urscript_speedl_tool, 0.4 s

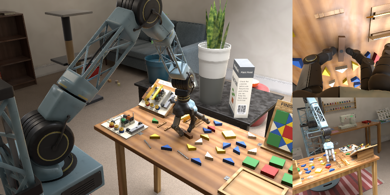R 181 727 1191, 9 99 5, 85 -10 52, 28, tips 0 -27 176, 30 125 157, 0 24 178, -30 125 157. Base. Camera 754, -1 41 91, 100 2 0

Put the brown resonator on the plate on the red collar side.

speedl(in_tool([0.000, 0.000, 0.000, 0.00, 0.00, 0.00]), a=5)
rq_move(251)
set_thumb([0.000, 0.015, 0.000])
set_index([0.000, 0.000, 0.000])
set_middle([0.000, -0.021, 0.000])
set_ring([0.000, 0.000, 0.000])
set_base([0.000, 0.000, 0.000])
